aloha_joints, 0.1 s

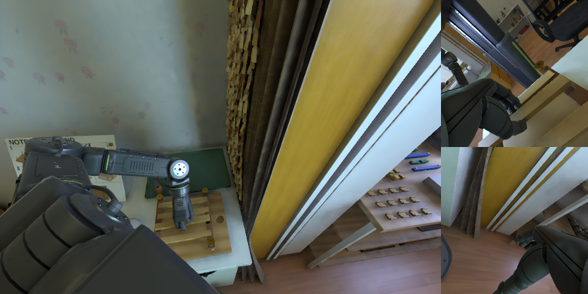R joints -25 38 -33 86 -9 -16 42, 223 -260 612, -9 -3 -100, 95 29 -10, 81, tips 13 -10 103, 18 89 104, 3 90 105, -11 90 102, -24 88 86. L joints 15 77 -53 113 103 -72 -115, 244 302 855, -2 -6 -100, 71 70 -5, 15, tips 12 -22 104, 20 -50 105, 5 -50 105, -9 -35 47, -18 -35 43. Torso joints 801. Base. Head 35 45. Camera 118 48 1474, 58 41 -70, 58 -81 0
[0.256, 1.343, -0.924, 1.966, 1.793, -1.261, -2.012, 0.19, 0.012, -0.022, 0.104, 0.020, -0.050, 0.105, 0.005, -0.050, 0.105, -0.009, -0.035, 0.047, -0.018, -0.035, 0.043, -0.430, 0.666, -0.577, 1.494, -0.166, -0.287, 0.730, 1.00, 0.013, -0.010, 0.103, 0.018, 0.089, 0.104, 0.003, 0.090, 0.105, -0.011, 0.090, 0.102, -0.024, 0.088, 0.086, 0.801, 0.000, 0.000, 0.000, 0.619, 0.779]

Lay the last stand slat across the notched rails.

[0.243, 1.334, -0.925, 1.946, 1.800, -1.238, -2.051, 0.01, 0.014, -0.042, 0.098, 0.018, -0.041, 0.102, 0.005, -0.043, 0.102, -0.009, -0.036, 0.047, -0.018, -0.035, 0.043, -0.430, 0.666, -0.577, 1.494, -0.166, -0.287, 0.730, 1.00, 0.013, -0.010, 0.103, 0.018, 0.089, 0.104, 0.003, 0.090, 0.105, -0.011, 0.090, 0.102, -0.024, 0.088, 0.086, 0.801, 0.000, 0.000, 0.000, 0.617, 0.779]
